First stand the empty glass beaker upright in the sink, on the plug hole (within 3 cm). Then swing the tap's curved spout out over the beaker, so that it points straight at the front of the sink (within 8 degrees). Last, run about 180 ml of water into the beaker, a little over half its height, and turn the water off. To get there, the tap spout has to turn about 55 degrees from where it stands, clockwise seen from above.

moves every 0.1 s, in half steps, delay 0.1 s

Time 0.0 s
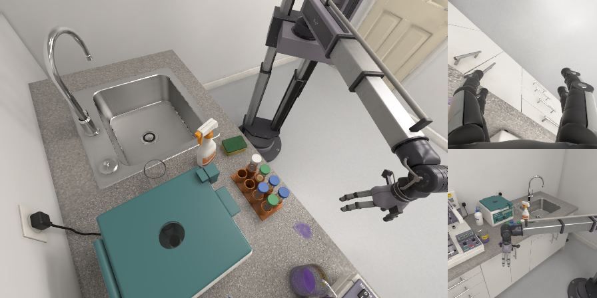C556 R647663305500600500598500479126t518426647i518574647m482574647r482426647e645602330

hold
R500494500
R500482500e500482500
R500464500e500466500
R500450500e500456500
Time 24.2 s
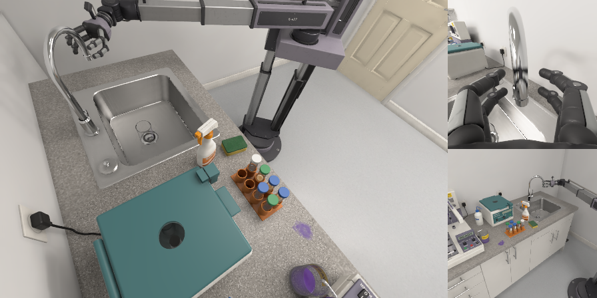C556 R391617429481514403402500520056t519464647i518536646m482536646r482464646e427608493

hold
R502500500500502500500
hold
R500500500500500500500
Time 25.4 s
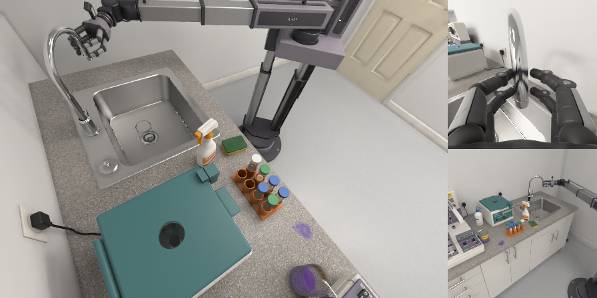C556 R391617429480514403402500520018t519483646i518516646m482518646r482481646e427608493

Rt500503499i500494498m500495499r500504499
Rt500501500i500498500m500499500r500501500
Rt500501500i500497500m500498500r500502500
Rt500505499i500493498m500493498r500507498
Rt500510497i500486495m500486495r500514495
Ri500487495m500486495r500514495
R502500502t500506498i500492497m500491497r500509497
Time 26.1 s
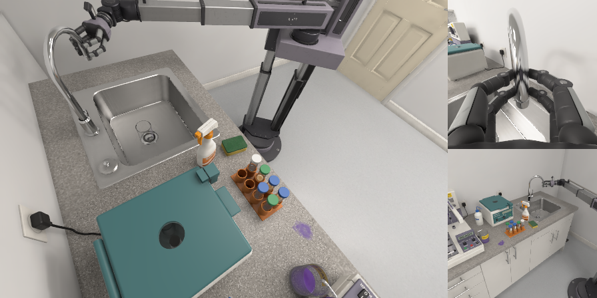C556 R391617428480514403402500520010t519486646i518512645m482515645r482484645e427608493

R512500501500504500500t500502499i500497499m500495499r500505499
R526500500500508500500t500501500i500499500m500498500r500503500
R540500497500510500500t500499500i500501500m500499500r500501500
R550500495500512500500t500499500i500501500m500500499r500499500
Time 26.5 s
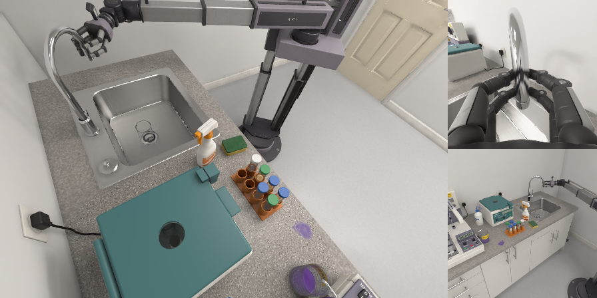C556 R395617428476514404403500525011t519486646i518513645m482516646r482484646e435608492

R559500488500516500500t500498500i500502500
R567500481500520500500m500501500r500499500
R570500475500520500500r500499500
R568500469500520500500t500499501i500502501m500501501r500500501
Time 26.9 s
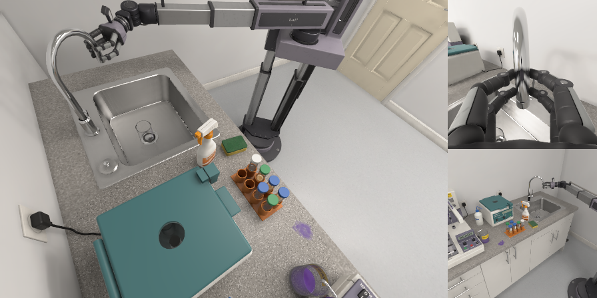C556 R407617425465514408407500536015t519484646i518515646m482517646r482483646e455608487

R564500464500520500500t500499501i500502501m500500501r500500501
R561500458500520500500i500502501
R555500454500518500500
R549500455500518500500m500498500
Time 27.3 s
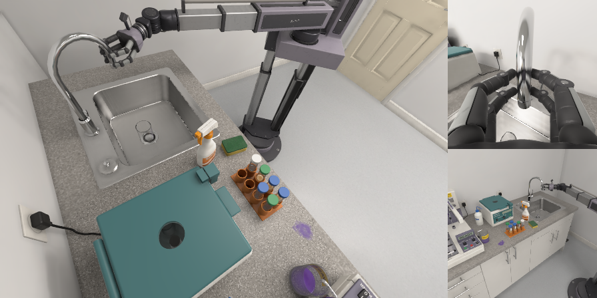C556 R420617417452514414413500549018t519483647i518517647m482519647r482483647e475608477

R539500459500516500500
R532500466500512500500m500497500
R522500472500510500500m500497499
R515500481m500497499
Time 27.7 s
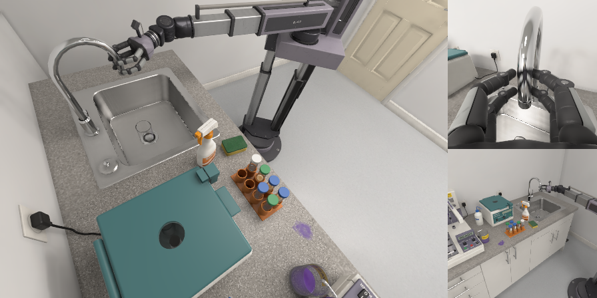C556 R427617409443514419418500558019t519483647i518518647m482519648r482483647e486608469

R509500487500504500500m500497499
Rm500497499
R500500500500500500500
hold
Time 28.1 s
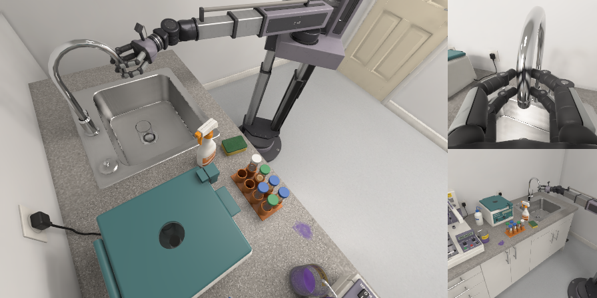C556 R429617407441514421420500560019t519483647i518518647m482518647r482483647e488608467

Rt500497500i500502500m500500499r500498500
Rt500492500i500508500m500507499r500492500
Rt500487500i500513500m500514499r500487500
Rt500488500i500512500m500516499r500487500
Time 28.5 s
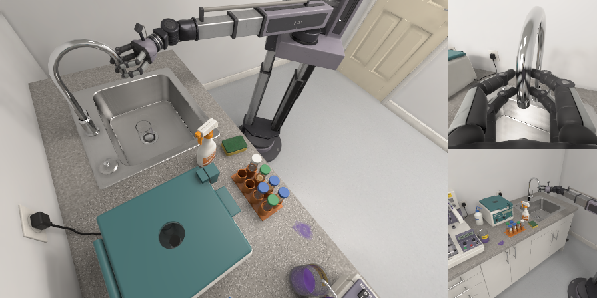C556 R429617407441514421420500560032t519476647i518524647m482522646r482477647e488608467

Rm500510500
hold
R502500502t500501500i500499500m500498501r500501500
R507502510500498500500
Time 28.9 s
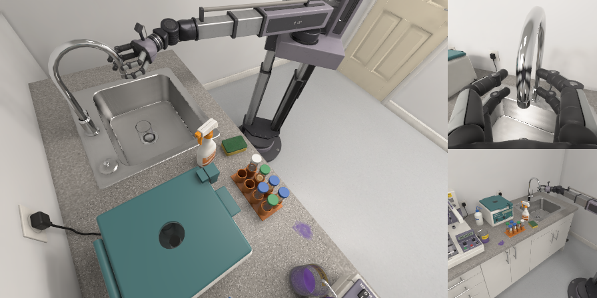C556 R429617407441514421420500560047t519468647i518531647m482532646r482468647e488608467

R513506519502496500500
R518510533504496498500
R519512547506496496500
R508518562508498493500
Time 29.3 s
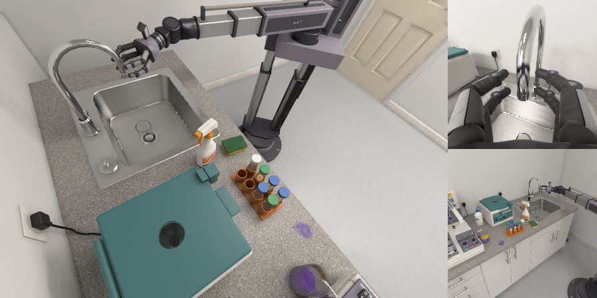C556 R432619414443517419418500557044t519470647i518530647m482530647r482470647e490608474

R489526569509498491500
R458532559513500489500
R433538543515502489500
R419538513515500489500
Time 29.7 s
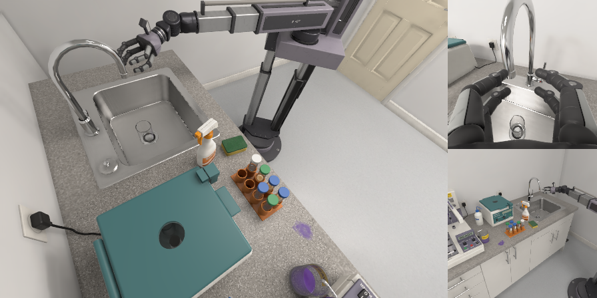C556 R427624425445526421418500557044t519470647i518530647m482530647r482470647e482608483

R413538492515498489500
R414540472517498489500
R421538459515498489500
R425536451515498489500
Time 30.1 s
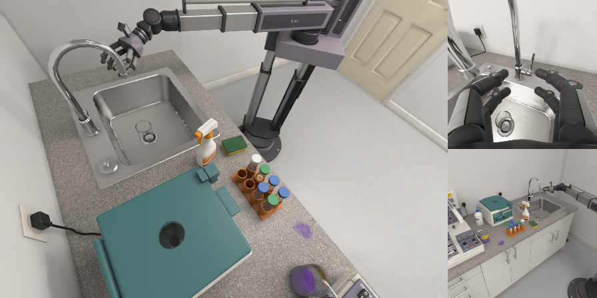C556 R407633421449541424417500556044t519470647i518530647m482530647r482470647e462608476

R428536449515498489500
R430534445515496489500
R432534442515498491500
R438532442515498491500
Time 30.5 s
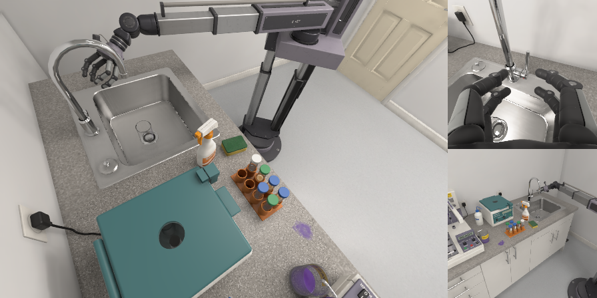C556 R394640411454552428416501554044t519470647i518530647m482530647r482470647e444608463

R444528444515498491500
R455524451512498493500
R469518458510498495500
R484512465508498495500
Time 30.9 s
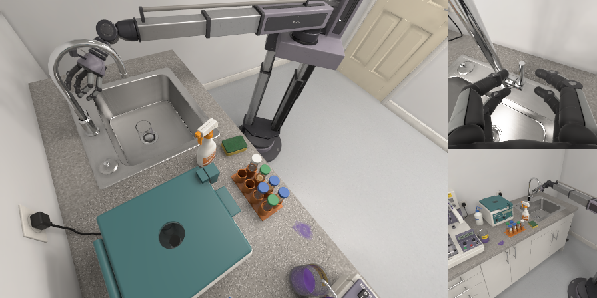C556 R383646400458561433415500553044t519470647i518530647m482530647r482470647e431608450

R490510475
R495506486
R498502496502500500500
R500498500
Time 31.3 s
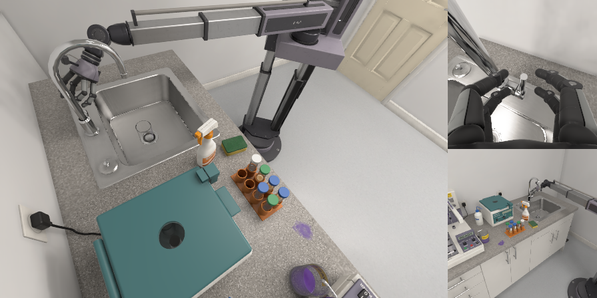C556 R381648396460564435415500552044t519470647i518530647m482530647r482470647e429608446

hold
Rt500503500i500497500m500497500r500503500
R502500500t500504499i500495499m500495499r500505499
R504500500498500500500t500512496i500483495m500483495r500517495
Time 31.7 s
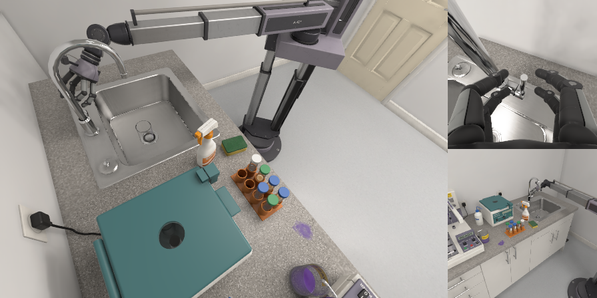C556 R381647396460564435415500552040t519472647i518527647m482528647r482472647e429608446

R504498500t500504500i500496500m500496500r500504500
Rt500503501i500497501m500497501r500503501
Rt500500502i500500502m500500502r500500502
R500500500t500503501i500497501m500497501r500503501
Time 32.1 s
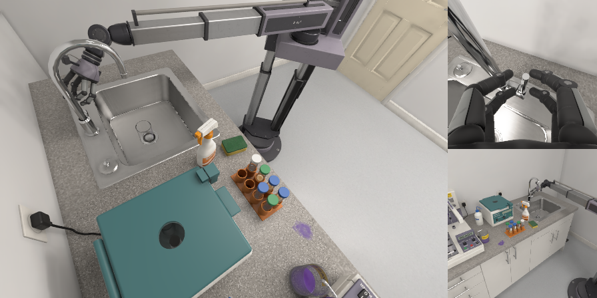C556 R382647396459563434415500552028t519477646i518521646m482521646r482479646e430608446

Rt500505500i500496500m500496500r500504500
Rt500505500i500495500m500495500r500505500
Rt500505500i500495500m500495500r500505500
Rt500505500i500495500m500495500r500505500
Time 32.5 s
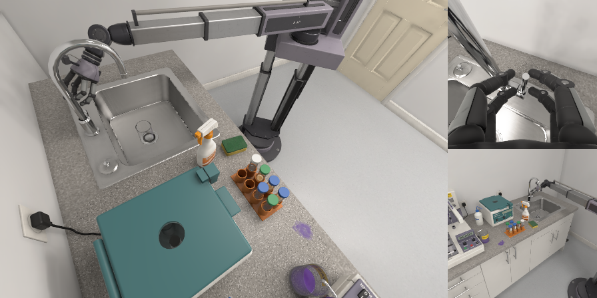C556 R382647396460564434415500552018t519483647i518516646m482517646r482483646e430608446

Rt500505500i500495500m500495500r500505500
Rt500505500i500495500m500495500r500505500
Rt500505500i500495500m500495500r500505500
Rt500505500i500495500m500495500r500505500
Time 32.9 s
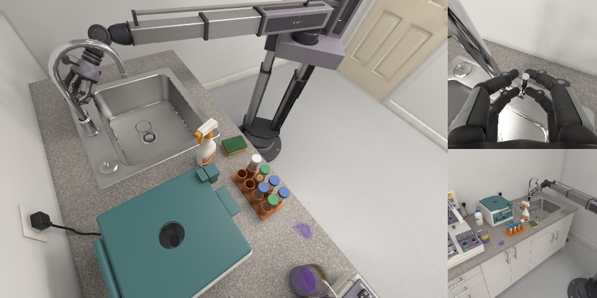C556 R382647396459564434415500552005t519490647i518510647m482511647r482490647e430608446

Rt500505500i500495500m500500499r500505500
R502500500m500498499
R508500505t500505497i500492496m500490496r500508496
R515500511t500504497
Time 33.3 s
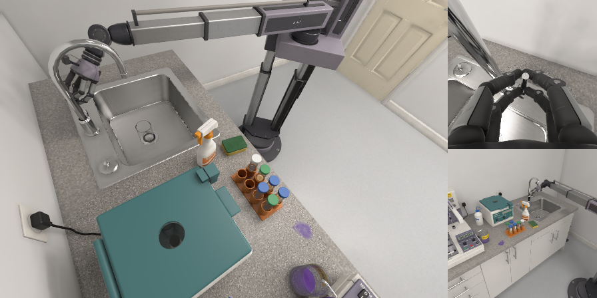C556 R382647396459564434415500552000t519494647i518507647m482510646r482495646e430608447

R519498515t500507497i500489495m500487496r500509496
R523498516t500503499i500494497m500493498r500503499
R523498518
R521500519i500493497
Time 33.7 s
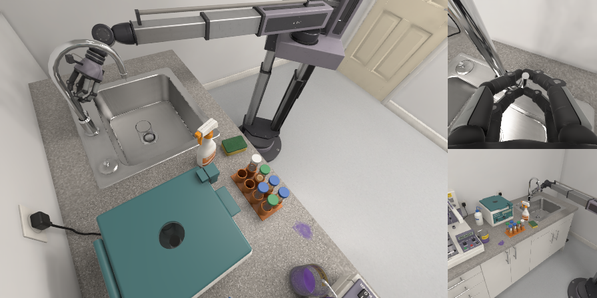C556 R386647398460563434415500552000t519495646i518508647m482507647r482495646e434608449

R515498515t500502499r500503498
Rm500495498
hold
hold
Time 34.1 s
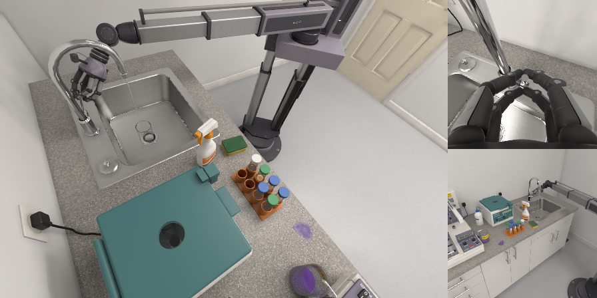C556 R387647400460563434415500552000t519495646i518508647m482507646r482494646e435608450

hold
hold
hold
hold
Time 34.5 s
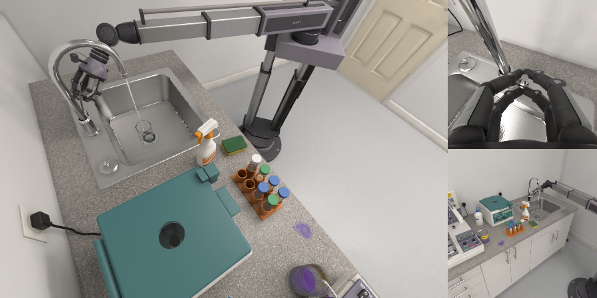C556 R387647400460563434415500552000t519495646i518508647m482507646r482494646e435608450

hold
hold
hold
Rm500496498r500503499
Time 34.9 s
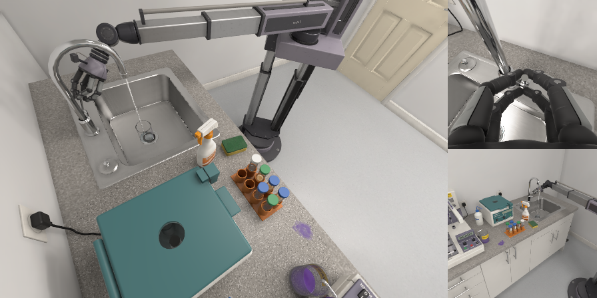C556 R387647400460563434415500552000t519495646i518508647m482507646r482494646e435608450

hold
hold
hold
hold
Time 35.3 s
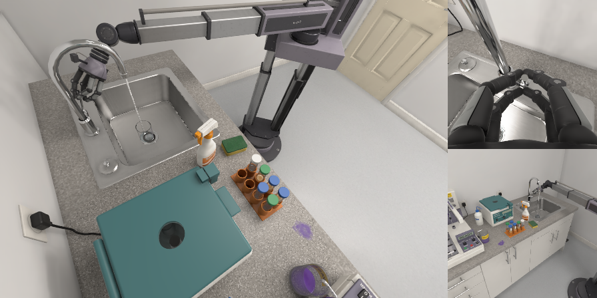C556 R387647400460563434415500552000t519495646i518508647m482507646r482494646e435608450

hold
hold
hold
hold
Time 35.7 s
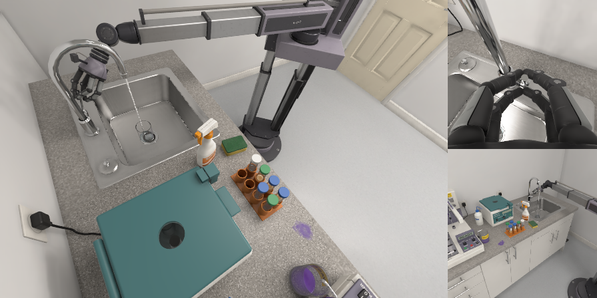C556 R387647400460563434415500552000t519495646i518508647m482507646r482494646e435608450

hold
hold
hold
hold
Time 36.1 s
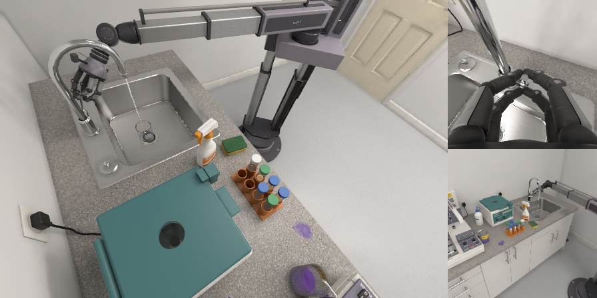C556 R387647400460563434415500552000t519495646i518508647m482507646r482494646e435608450

hold
hold
hold
hold
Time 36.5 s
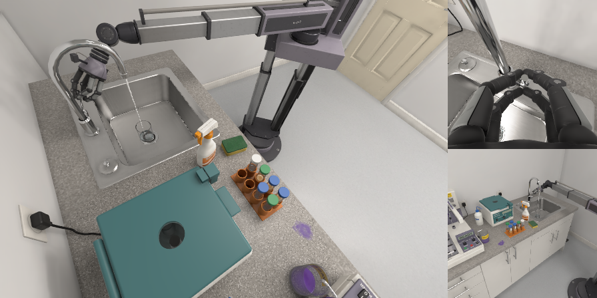C556 R387647400460563434415500552000t519495646i518508647m482507646r482494646e435608450

hold
hold
hold
hold
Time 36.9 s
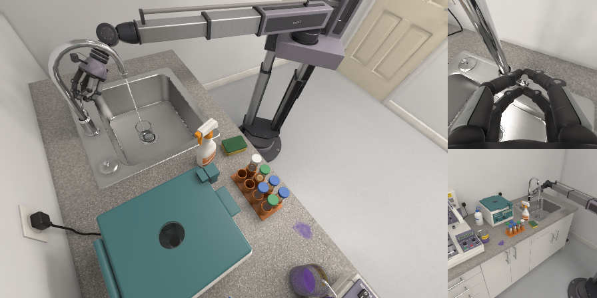C556 R387647400460563434415500552000t519495646i518508647m482507646r482494646e435608450

hold
hold
hold
hold
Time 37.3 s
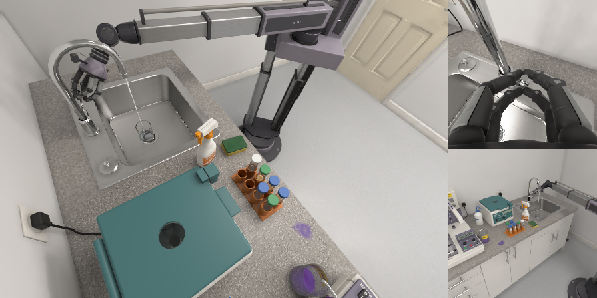C556 R387647400460563434415500552000t519495646i518508647m482507646r482494646e435608450

hold
hold
hold
hold
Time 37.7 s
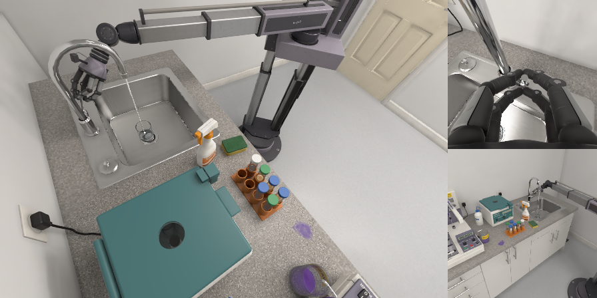C556 R387647400460563434415500552000t519495646i518508647m482507646r482494646e435608450

Rm500497498
hold
hold
hold
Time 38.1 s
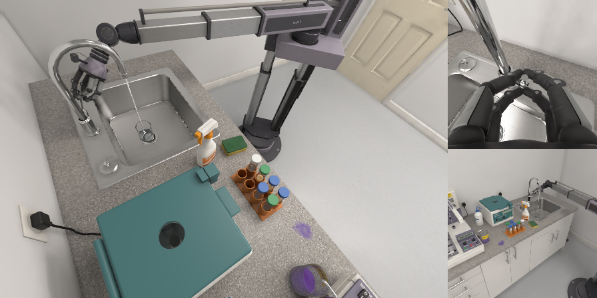C556 R387647400460563434415500552000t519495646i518508647m482507646r482494646e435608450

hold
hold
hold
hold
